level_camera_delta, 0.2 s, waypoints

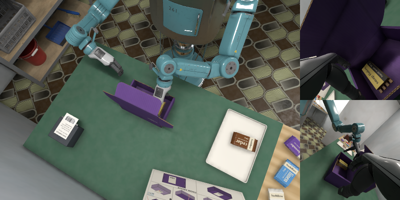R -235 816 423, 21 96 -16, 76 -26 -59, 63, tips 16 8 125, 21 86 125, 4 86 125. L -14 872 255, 20 97 -11, 45 1 89, 96, tips 16 11 123, 21 -101 126, 4 -105 125. Base. Camera 1847, -8 95 31, 100 8 0

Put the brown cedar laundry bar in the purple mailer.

R500500500500500500500t500500500i500500500m500499501 L552493485500500500499t500499501i500496499m500500500 B500500500
